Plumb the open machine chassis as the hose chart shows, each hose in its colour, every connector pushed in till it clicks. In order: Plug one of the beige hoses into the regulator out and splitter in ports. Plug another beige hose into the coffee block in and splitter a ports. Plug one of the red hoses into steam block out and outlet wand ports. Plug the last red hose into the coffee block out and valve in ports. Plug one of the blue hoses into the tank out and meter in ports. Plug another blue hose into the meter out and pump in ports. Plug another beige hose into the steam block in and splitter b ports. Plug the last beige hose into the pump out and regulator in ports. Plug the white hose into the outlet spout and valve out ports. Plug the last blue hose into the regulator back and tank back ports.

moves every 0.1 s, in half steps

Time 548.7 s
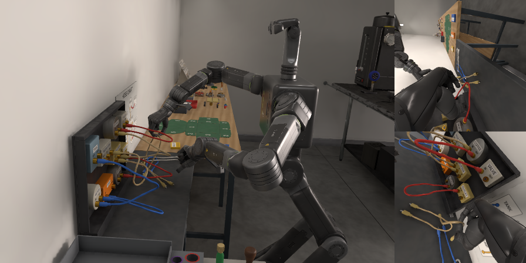C517 R457624634487599501425491434000t518537606i519553607m507545563r490543556l478542551e525559714 L487640581430570514481500402010t517470607i518435608m506456574r490460566l478461560e552596484

R471432461496510502500e481472466
R477444468e486478472
R483458475e489482477
R491472486
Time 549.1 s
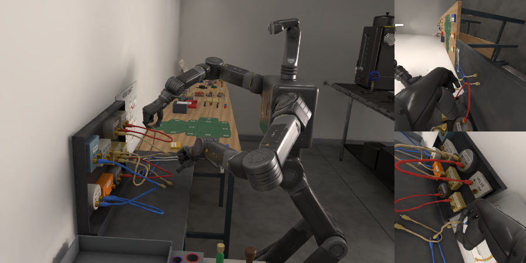C517 R452614628486599500423489437000t518537606i519553607m507545563r490543556l478542551e522554707 L487640581430570514480500402010t517470607i518435608m506456574r490460566l478461560e552596484

R498486493
hold
hold
hold
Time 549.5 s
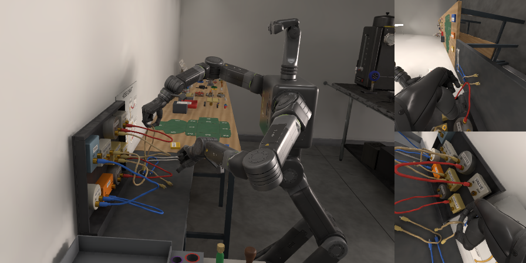C517 R452613627486599500423489437000t518537606i519553607m507545563r490543556l478542551e521553706 L487640581430570514480500402010t517470607i518435608m506456574r490460566l478461560e552596484

hold
hold
R503498502
hold
